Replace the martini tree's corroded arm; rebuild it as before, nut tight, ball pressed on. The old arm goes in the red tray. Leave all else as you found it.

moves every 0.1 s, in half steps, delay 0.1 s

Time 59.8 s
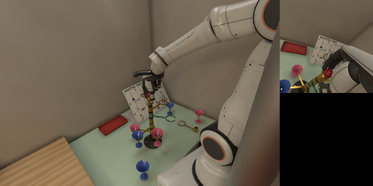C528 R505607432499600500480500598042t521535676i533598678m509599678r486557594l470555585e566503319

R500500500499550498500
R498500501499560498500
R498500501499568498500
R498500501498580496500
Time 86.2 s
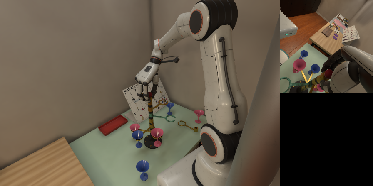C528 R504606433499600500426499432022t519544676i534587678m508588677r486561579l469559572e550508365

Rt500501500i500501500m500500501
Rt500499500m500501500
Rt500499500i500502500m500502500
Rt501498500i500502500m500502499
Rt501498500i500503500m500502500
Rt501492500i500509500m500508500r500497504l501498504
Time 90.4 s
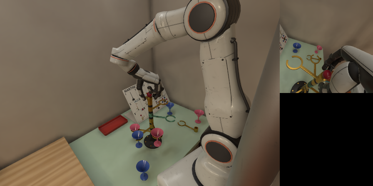C528 R504605432499600502598501518042t521535676i534598678m509598678r486557593l470556585e543505348

R502502499496598500500
R502502499496598502500
R502502499496572502500
R502500499496532502500
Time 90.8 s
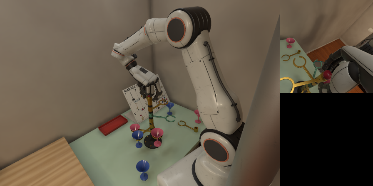C528 R504605433500600502586501449042t521535676i534598678m509598678r486557593l470556585e534512364

hold
hold
Ri500498499
Rt500505500i500492499m500494500
Rt500511500i500487500m500488500
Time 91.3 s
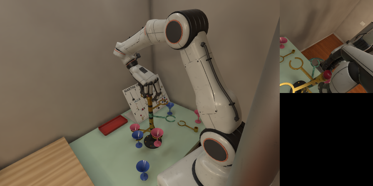C528 R504605432499600500582501443042t521535676i534598678m509598678r486557593l470556585e533513367

Rt500511500m500488500
Rt500511500m500489500
Rt500499500i499498500m500499500
Rt500504498i499496498m500498498r500500499l500500499
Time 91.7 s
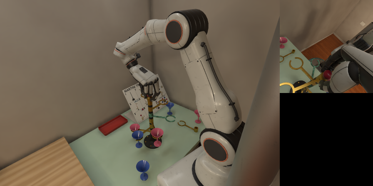C528 R504605432499600500582501443024t521543677i534588679m509588679r486557593l470556585e533513367

Rt501509497i499493498m499496497r500500496l501500496
Rt501511497
R501498497500474500500t501511497i499493498m500495498r500500496l501501496
R501498497500434500500t501511497r500500496l501501496
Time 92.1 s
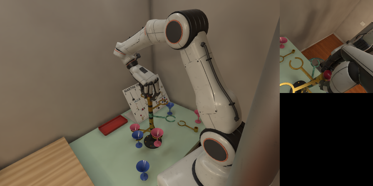C528 R504605432499600500582501443023t521543676i534587679m509587678r486557590l470556582e533513367

R500498496500410500500t501512497i499492498m500495498r500500496
R500496496502400499500r500501496l500501497
R500496496503400501500i498492498r500501496l500501497
R502496495503402501500r499501496l500501497
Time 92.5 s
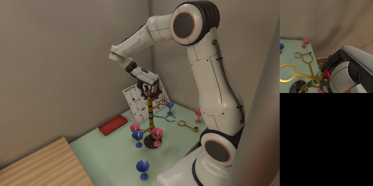C528 R504605432499600500600501500023t522543676i535587679m509587678r486557586l470557578e537508355

R502496495502400499500
R502498495502402499500t500512497r499501497l500501497
R502498495501400502500
R502496495501402502500
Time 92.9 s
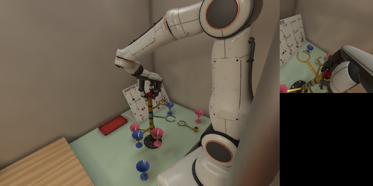C528 R504605432500600500573500568023t522544676i534588679m509587678r486558582l469558574e552502339

R502496495503412501500t499511497i499491497r500502499l500501499
R502498495504426503500
R504498494502434504500
R504498494501444502500
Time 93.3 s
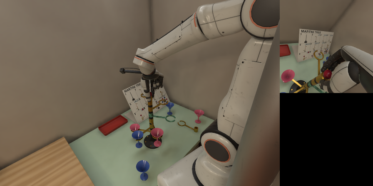C528 R504605432500600500516500599022t521544676i535588679m509588678r486560580l469560572e565502325

R502498495501456502500
R503498496501464502500
R503498496499466503500
R504498496499466503500
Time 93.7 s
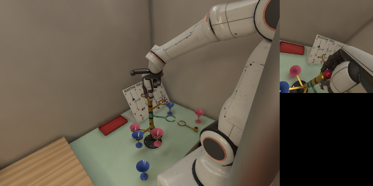C528 R505605432500600500479500598022t520545676i535588679m509589678r486560580l469560572e567503319

R504498496501466502500
R504498496501466502500t502509498i498490497m500492498r500501499
R504498496498466501500
R503498496498466501500
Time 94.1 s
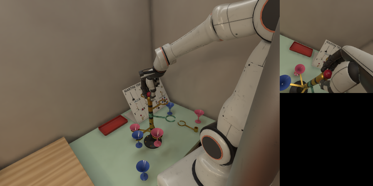C528 R504605432500600500454500589022t521545676i535588679m509589678r486560579l469560572e565503318

R503498496499466503500
R504498496499468503500
R503498496498464501500
R503498496498458501500
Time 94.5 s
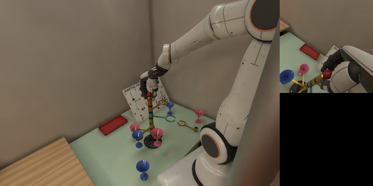C528 R504605432500600501433499574022t521545676i535588679m509588679r486561579l469560572e563503320

R503498496498452501500
R503498496498448501500
R504500498496442502500
R504500498496430502500
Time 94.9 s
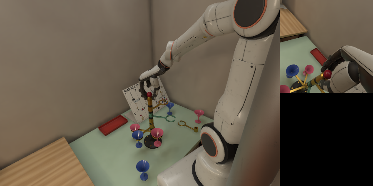C528 R504605432500600501412499547022t521544676i535588678m509588679r486561579l469560572e560502328

R504500498498422501500
R504500498498414501500
R504500498496404500500
R504500498495400498500
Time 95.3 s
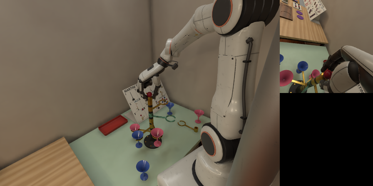C528 R504605432499600502400499491022t520544676i535587678m509588679r486561579l469560572e556503345

R504498498495406498500t504511497
R504494498495440498500
R504490498496478497500
R504490498
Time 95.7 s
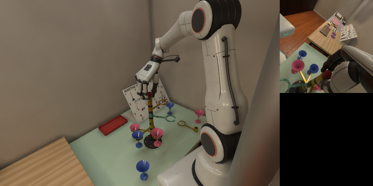C528 R504604433498600501425499434022t520544676i534587678m509587678r486561579l469560572e551508363

hold
hold
R504474498498502501500
R502454499498504501500
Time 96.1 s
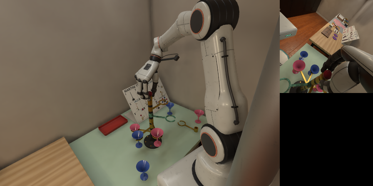C528 R504603433499600500426500432022t521543676i534587678m509587678r486561579l469560572e551508364

R496454506500516500500
R488470512500528500500
R486482518500534500500
R485488519500536500500
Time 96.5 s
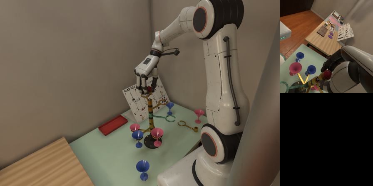C528 R503595434499600500419499441022t522543677i534587678m509586678r486561579l469560572e552507361

R485492519500536500500
R486492516501536502500
R486492516503538501500
R484490517503538501500
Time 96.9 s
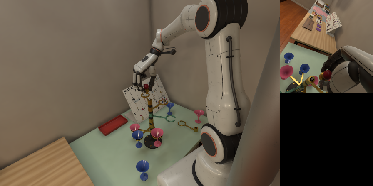C528 R499594438500600499406499465022t522543677i534587678m509586678r486561579l469560572e553506358

R484488517504538503500
R485490519504538503500
R485490519503536501500
R484492517503536501500
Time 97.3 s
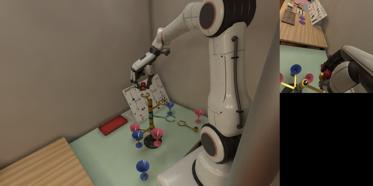C528 R496592442499600499400499493022t522543677i534587678m509586678r486561579l469560572e553505353

R484492517503538501500t500512497m500495497
R484490517503538501500
R484492517503538501500
R484490517503538501500
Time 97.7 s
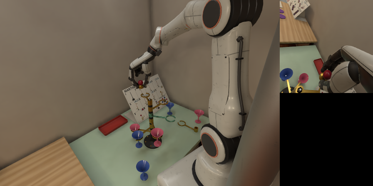C528 R492591446500600499402500520022t522543677i534586678m509586678r486561579l469560572e554504349

R484492517503536501500
R484494517503536501500
R483496515503538501500
R483496515503538501500
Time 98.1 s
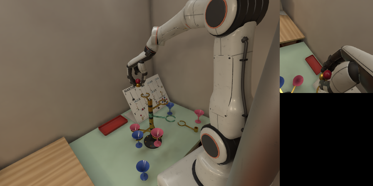C528 R488590450500600499411500546022t521543676i534586678m509587677r486561579l469560572e554503346

R480498514503536501500
R480502514503536501500
R481504512504538498500
R481506512504538498500
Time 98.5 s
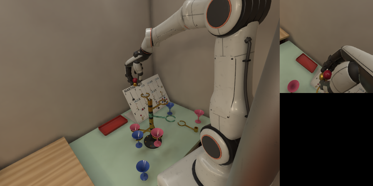C528 R484590454499600499428500569022t521543676i534586678m509587677r486561579l469560572e553503344

R478508511503536501500
R478512511503536501500
R479516508502536499500
R477520507502538499500
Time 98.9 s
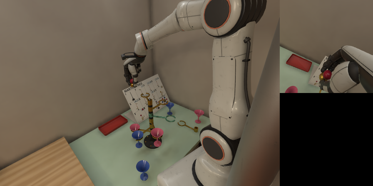C528 R480593457499600499450500587022t521543676i534586678m509587677r486561579l469560572e552503345

R476524505502538499500
R477530503502536499500
R476538501502536499500
R475544499502536499500
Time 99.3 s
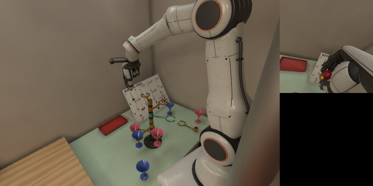C528 R475599458499600499477500597022t521543676i534586678m509587677r486561579l469560572e547504348

R471552494502536499500
R469564491500538500500
R469576486499536498500
R469586482501536497500
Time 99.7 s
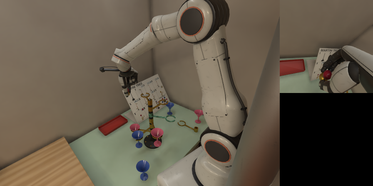C528 R468610457499600500505500600022t521543676i534586678m509587677r486561579l469560572e538507354

R465590479502536499500
R465592479500536500500
R466592481500536500500
R468590480500536500500
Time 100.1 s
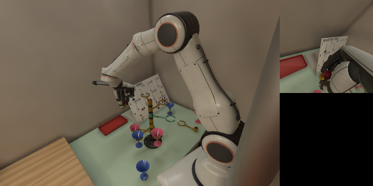C528 R461630454500600500533500595022t521543676i534586678m509587677r486561579l469560572e524515362

R468588480500536500500
R468590480500536500500
R468590480500534500500
R468592480498536501500
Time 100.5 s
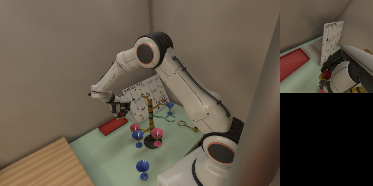C528 R453650450500600500558500582022t521543676i534586678m509587677r486561579l469560572e508528369

R466590481498536501500
R468590480500534500500
R472586485501530502500t502513497i498492498m500495498
R479584488499524503500
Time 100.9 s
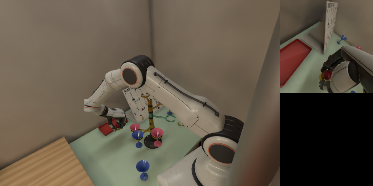C528 R445670445501600500578499563022t521543676i534586678m509587677r486561579l469560572e494547374

R488572493499514503500
R496560496
R502538499
R504522500
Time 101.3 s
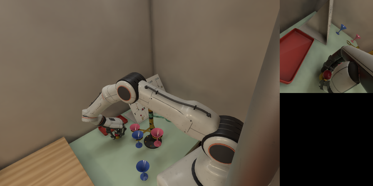C528 R442687443500600500585500553023t521543677i534586678m509587677r486561579l469560572e487563377

R503506501
hold
hold
R502502499500500500500t501506499i499496499m500498499
Rt501500500i501500500m500499500
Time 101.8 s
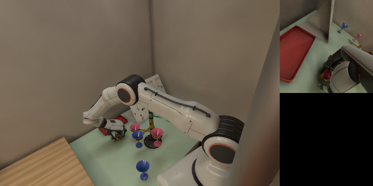C528 R442690443500600500585500553023t521543677i534586678m509587677r486561579l469560572e487564377

Rt500499500i500501500m500501500
Rt500498500i500502500m500502500
Rt500498500i499503500m500503500
Rt500497500i500504500m500503500
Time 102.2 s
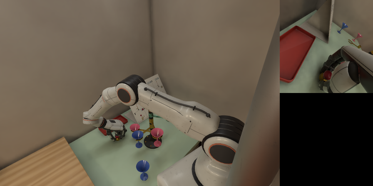C528 R442690443500600500585500553026t521541677i534587678m509589678r486561579l469560572e487564377

Rt501491500i500513500m500509500r500498505l501497503
Rt501489500i500514500l500498504
Rt501489500i500513500r500497510l501497508
Rt500493500i500508500r500499506l501499505
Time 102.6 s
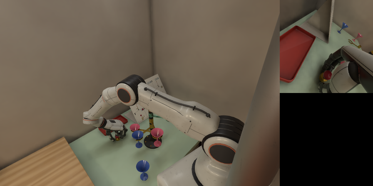C528 R442690443500600500585500553043t522533676i534599678m509597678r486559584l469557576e487564377

R504486498
R504462498t500501500r500500506l501499505
R506430499500502500500t500508500i500497500m500498500r500500504l501499504
R512406496500506500500t500513499i499494500m500496499r500500499l501500499
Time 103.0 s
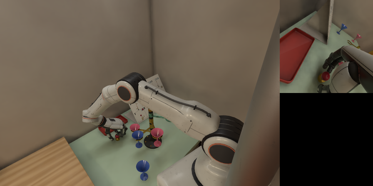C528 R442685443500600500585500553050t522530676i534604678m509598678r486557592l470556582e487562377

R522402491498516501500t500503500i500496500m500501500r500500501l500500501
R536414482498528501500i500501500m500501500
R547430477500534500500i501499501m500503501
R551436477499536498500i500498500
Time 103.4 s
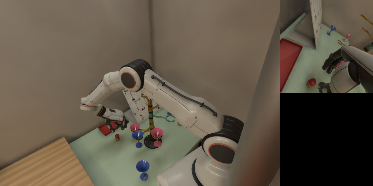C528 R447666441498600500592502540042t522536676i534601678m509597677r486557593l470555584e493549375

R553436476497538499500
R551438477498540501500
R550438475498540501500
R551438477497538499500
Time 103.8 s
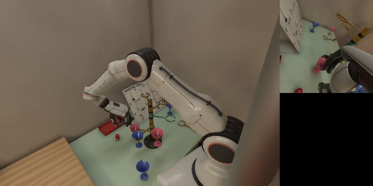C528 R458653436497600501599503512042t522535676i533598678m509598678r486557593l470555584e500539373

R551438477497538499500
R551438477497538499500
R551438477497538499500
R553440476497538499500
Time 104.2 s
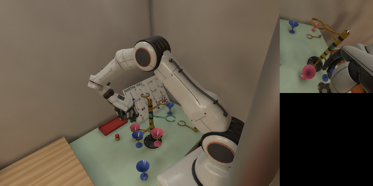C528 R468639431496600501599504484042t522535676i533598678m509598678r486557593l470555584e508530372

R553440476499538498500
R551438477499538498500
R550438480498538501500
R551440486498538501500
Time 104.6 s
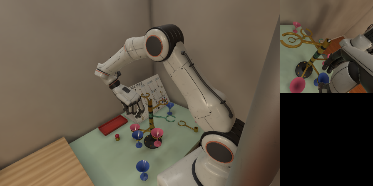C528 R478626426496600503590505457042t522535676i533598678m509598678r486557594l470555584e517522370

R554440491497538499500
R553442498497538499500
R555444507497538499500
R554444516499538498500
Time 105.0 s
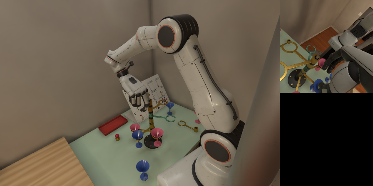C528 R489613425495600503574506433042t522535676i533598678m509598678r486557594l470555584e527516368

R554444520500538500500
R554446523500538500500
R546462522500532500500
R535486516499522498500
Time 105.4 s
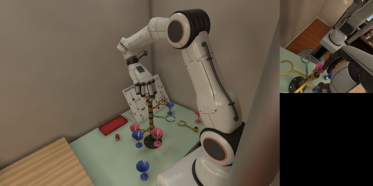C528 R500602430496600505553506415042t522535676i533598678m509598678r486557594l470555584e535513368

R522516509499514498500
R511544504
R504552500502502499500
R502540499
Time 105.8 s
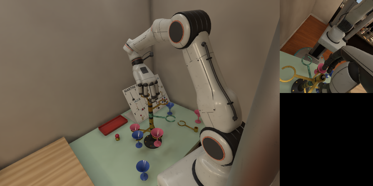C528 R504607432497600504545505411042t522535676i533598678m509598678r486557594l470555584e536514371

R502524499
hold
hold
hold
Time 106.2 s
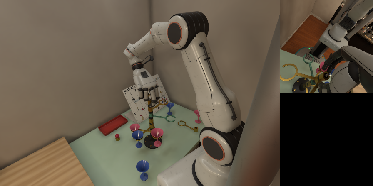C528 R504612433497600505545506411042t522535676i533598678m509598678r486557594l470555584e535515372

hold
Rt500505500i500495500m500494500
Rt500510500i500490500m500488500
Rt500511500i500489500m500487499
Rt500510500i500489500m500493499
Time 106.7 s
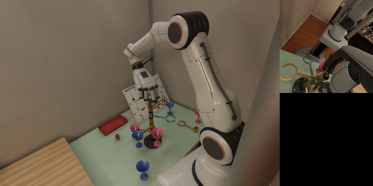C528 R504612433497600505545506411033t522539676i534593678m509593678r486557594l470555584e536515372

Rt500504500i500495500m500499500
Rt500502499i500499499m500497499
Rt501510496i499496498m499493497r500500497l500501497
Rt501516494i498493497m499490496r500500496l501501496
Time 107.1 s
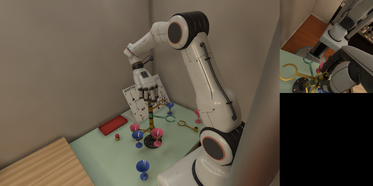C528 R504612433497600505545506411022t522544677i534586678m509588678r486557594l470555584e536515372

R501492497t501516495r500500496
R501478497r500500496l501501496
R503462496t501518495i499493498m500490496r499500496
R503450496t501520494i499491498m500489496r499500496l501501497
